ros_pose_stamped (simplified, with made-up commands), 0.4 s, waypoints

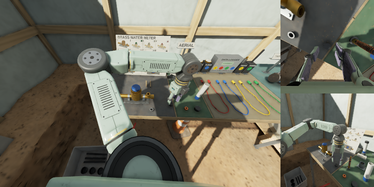R 581 -180 62, 0 1 -100, 55 -84 -1, 49. Camera 233 3 521, 65 3 -76, 4 -100 0
pose: {position: {x: 0.5812, y: -0.1802, z: 0.0625}, orientation: {x: -0.959, y: -0.285, z: 0.000, w: 0.004}}
gripper: {position: 0.0491}

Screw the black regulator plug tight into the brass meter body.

pose: {position: {x: 0.5807, y: -0.1799, z: 0.0328}, orientation: {x: -0.959, y: -0.284, z: 0.000, w: 0.002}}
